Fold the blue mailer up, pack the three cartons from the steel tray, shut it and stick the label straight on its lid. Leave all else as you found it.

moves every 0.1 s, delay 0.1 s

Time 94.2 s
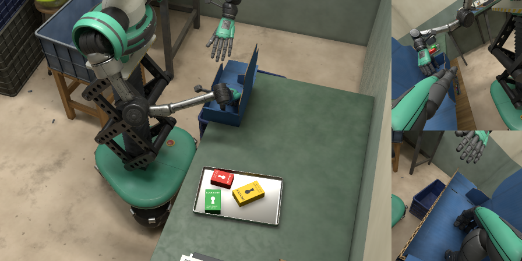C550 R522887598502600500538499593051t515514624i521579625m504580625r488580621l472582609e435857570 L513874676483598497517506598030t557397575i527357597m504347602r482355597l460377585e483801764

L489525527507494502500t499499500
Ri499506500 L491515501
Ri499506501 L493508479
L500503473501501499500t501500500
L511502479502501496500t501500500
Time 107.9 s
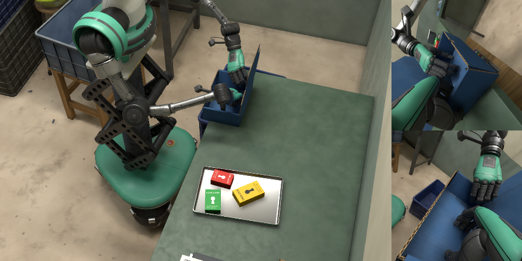C550 R522887598501600501538499593051t515514624i521580625m504579625r488580621l472582609e435857570 L539883633548587485530500595017t515464623i521432625m504434624r488436621l472435609e491842738

L501494499t502471487m501510497
Rt500506500i499498501 Lt502470486i499521493m500511496r500503500l500502500
Lt501469485i498521493m500511496r500505498l500502500
L500497499t501469484m500511496r500506498l500502500
Ll500502500
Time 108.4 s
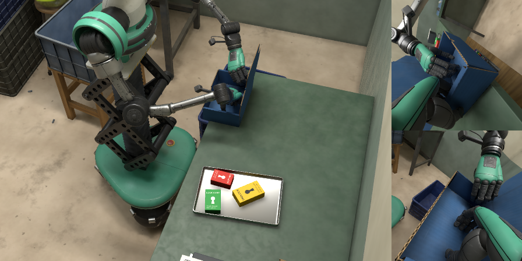C550 R522887599502600502538498593048t515516624i521578625m504579625r488580621l472582609e435857570 L540882634548586485530500595004t516460622i521441624m504440623r487440621l472438609e491841738

Rt500504500 Lt501471485m500508497l500502500
Lt501470485i500513495r501504499l500502500
Rt500503500 Lt501471486l500502500
L500497497498500496500t500476489i500509497m501507497
Rt500502500i501500500 L499498497496500490500t499480492i499507498m501506498r500503499
L499500498494500483500t498483493i499506498m501505498l501502500
Rt500501500 L499501498492500479500t498485494i499505499
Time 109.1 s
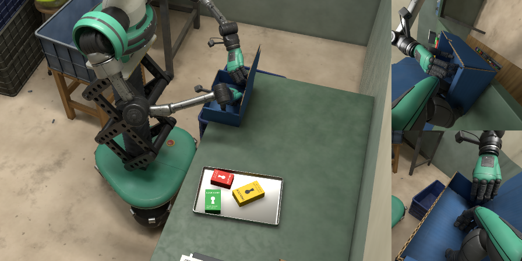C550 R522887598501600501538498593048t515516624i521579625m504579625r488580621l472582609e435857570 L540882634555582483530500595005t516461623i521441624m504441624r488441621l472440609e490842740

L500502498493500481500t497486494i500504499m500504498
L500503498495500486500i500503499l500501500
Rt499500501 L500505498497500492500t497487495
Ri501500501 L500509498
L501513498t498488495i500502499
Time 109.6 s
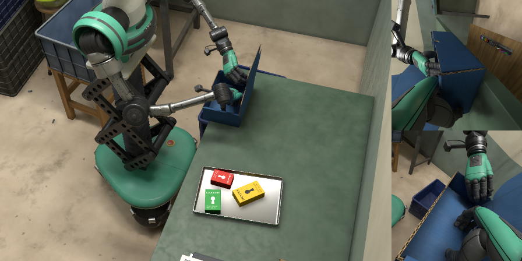C550 R523887598501600500538499592048t515516624i521579625m504579625r488580621l472582609e435857570 L540883634573565477530500595005t515461623i521441624m504441624r487441621l472442610e482844743

Rt500499500 L501517498500500500500
Rt500499500 L501517498t501488496
Ri501501500 L502516499t505486495i500505499m500501500r500501500
Rt501498500
hold
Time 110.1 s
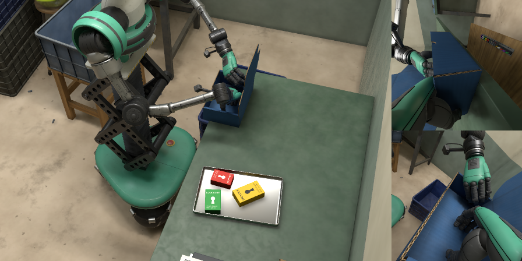C550 R522887599502600501538499592049t514516624i521579625m504579625r488580621l472582609e435857570 L540885633573564476530501595005t510462623i521443624m504442624r487441621l472441610e481845743

hold
Rt502498501 L502516499t504491498i500502499
Rt502497501 L501517498t501498500i500501500m500501500r500501500l500500499
Rt503497501 L501517498t500501500i500499500m500499500r500499500l500499500
L502516498t500501499i500498500m500498500r500498500l500498500
L502516499t501500499i500497500m500497500r500496500l500497501
